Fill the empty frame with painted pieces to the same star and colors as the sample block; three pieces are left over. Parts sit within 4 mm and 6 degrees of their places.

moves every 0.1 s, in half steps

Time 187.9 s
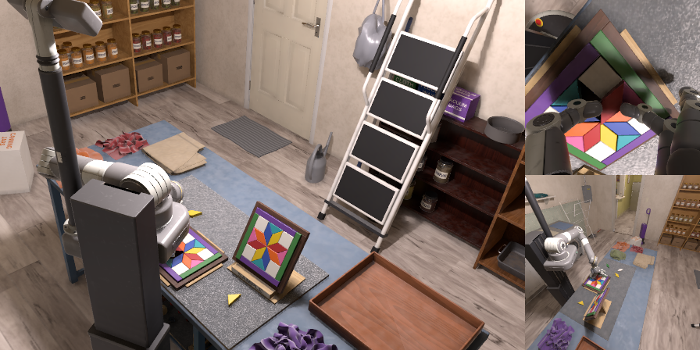C534 R436844621500600506503494600027t500472658i530614666m500522660r470615665e347735598

R499510498
R500508500i500501499r500504497
hold
hold
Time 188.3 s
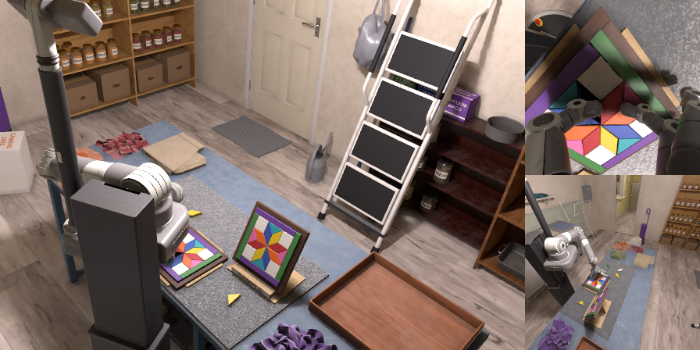C534 R435846621500600506502494600027t500472658i530614665m500522660r470617663e347736598

hold
R500498500m500498499
R500496500t500501500m500499500
R500494500t500499500m500501500r500499501
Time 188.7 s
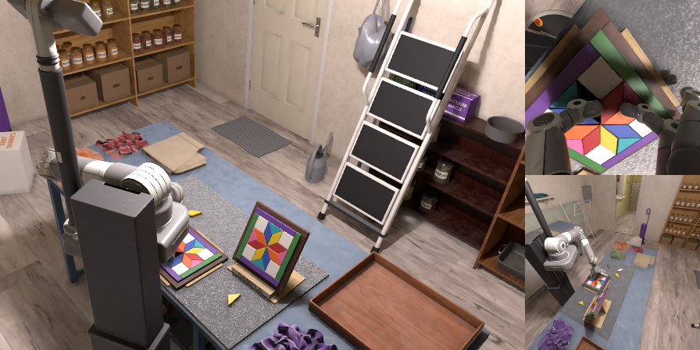C534 R435845621500600506502494600027t500472658i530615665m500522660r470619662e347736598

R500492500t500497500m500502500
R500486500t500496500m500504500
R499478503t500491500i500504497m500511500r500503498
R504476522t500494500i500507495r500505496
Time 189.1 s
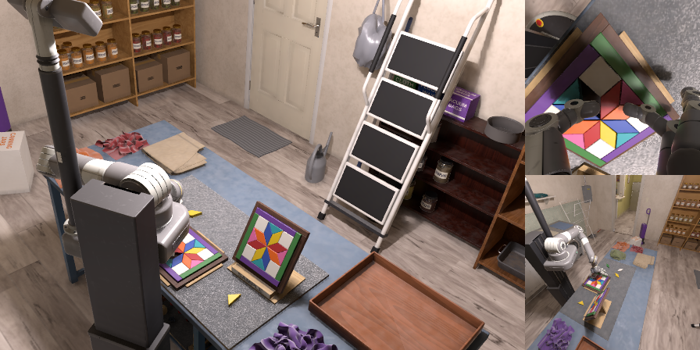C534 R435842622500600506502494600035t500468658i530615664m500527660r470618663e347733598

R511476550500504500500i500508494r500505495
R516482583500508500500i500505495r500504496e524488540
R519486608500510500500i500503497r500503497e532494549
R521490617500510500500i500502498e540496554
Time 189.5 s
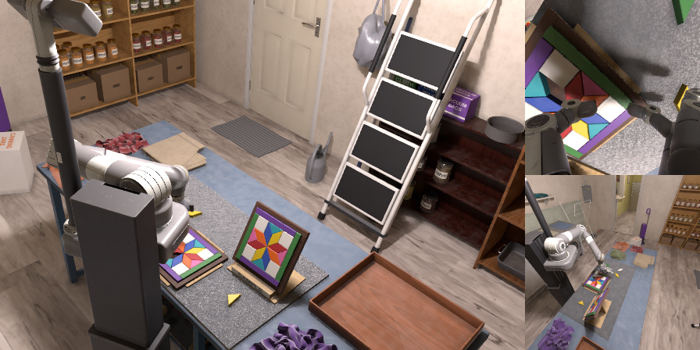C534 R439837642500600506509494599046t500464658i530621661m500534660r470624658e352730607

R521494617500510500500i500503497e540500552
R521500617502510499500e543510548
R521506617502510499500i500505496e544516545
R520510610502510499500e548522544
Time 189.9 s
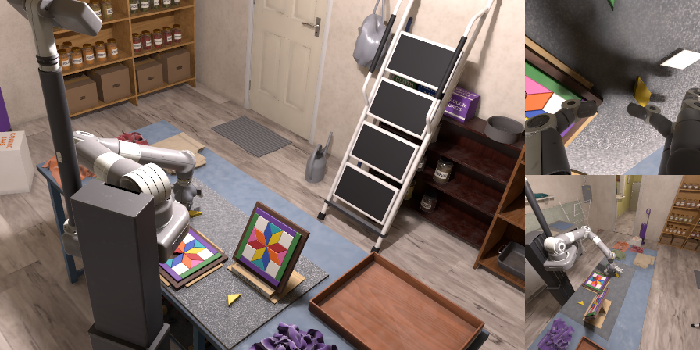C534 R444838665501600505516495599046t500464658i530621661m500534660r470624657e362731618

R517514600502510499500e544524536
R511524573i500501499e537528526
R507532543503504501500e524530513
R502522519e511520504
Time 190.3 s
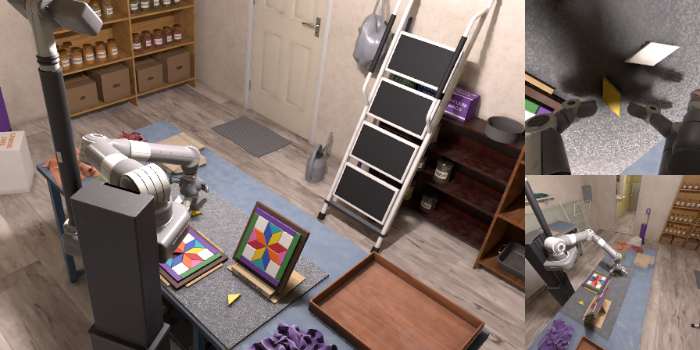C534 R447843682501600505521495598046t500464658i530625657m500534660r470624657e372737625

Re499506498
hold
hold
R500510500t500503500m500496500
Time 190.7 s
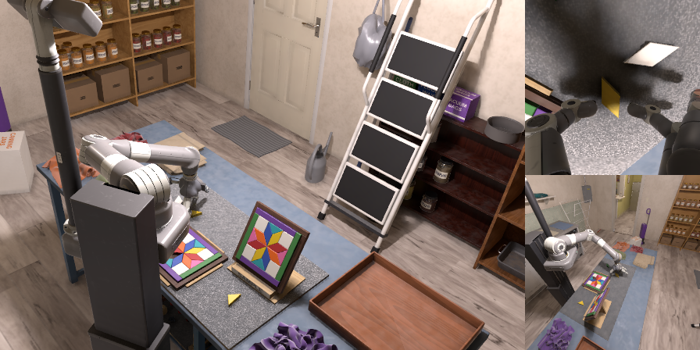C534 R447844683501600506521494598046t500464658i530625657m500534660r470624657e372738625

R499520498t500500501i500498502m500498499r500499501
R499522498t500500499i500496503m500498499r500496504
R500518500t500502500i500500499m500499500r500501500
R500514500t500504499i500499501m500498500r500498501
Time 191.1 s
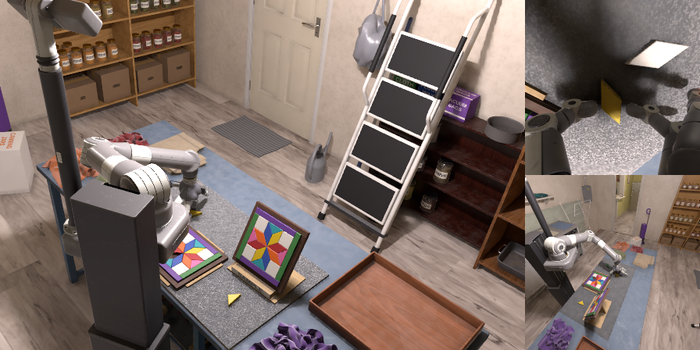C534 R447848682501600506521494598043t500465658i530622659m500531659r470623659e372740625

R500508500t500502500i500503497m500500501r500502498
Rt500502500i500499501m500498500r500501499
Ri500500499m500500501r500505496
Ri500505496r500505496
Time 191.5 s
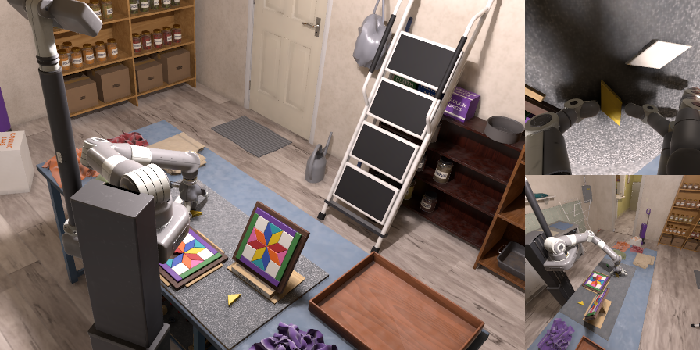C534 R447849682501600506521494598039t500468658i530619662m500530660r470623659e373741625

Ri500505496
Rt500504500i500505496m500495500r500501499
Rt500505500
Rt500505500m500494500
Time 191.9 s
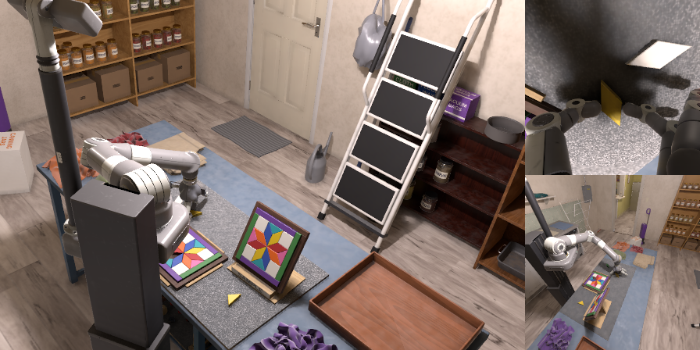C534 R447849682501600506521494598032t500471658i530624658m500526661r470623659e373741625

Rm500494500
Rt500503500m500494500
Rt500499500m500498500
Rt500500499i500500499m500497498r500500499
Ri500497502r500498502
